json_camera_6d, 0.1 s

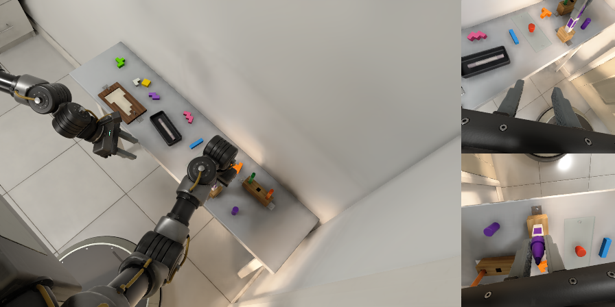R -50 85 1091, -11 42 90, -80 -57 17, 21. L -306 -16 1050, 55 34 76, 2 90 -43, 46. Base. Camera 1129, 12 -43 -90
{"right": {"position": [-0.050, 0.085, 1.091], "rotation": [-0.589, 0.700, -0.403, -0.801, -0.574, 0.173], "gripper": 0.021}, "left": {"position": [-0.306, -0.016, 1.050], "rotation": [0.836, -0.253, -0.487, 0.025, 0.904, -0.427], "gripper": 0.046}, "base": [0.000, 0.000, 0.000]}

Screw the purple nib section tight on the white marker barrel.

{"right": {"position": [-0.050, 0.086, 1.091], "rotation": [-0.910, 0.319, -0.264, -0.399, -0.846, 0.354], "gripper": 0.000}, "left": {"position": [-0.306, -0.016, 1.050], "rotation": [0.836, -0.253, -0.488, 0.025, 0.904, -0.427], "gripper": 0.046}, "base": [0.000, 0.000, 0.000]}
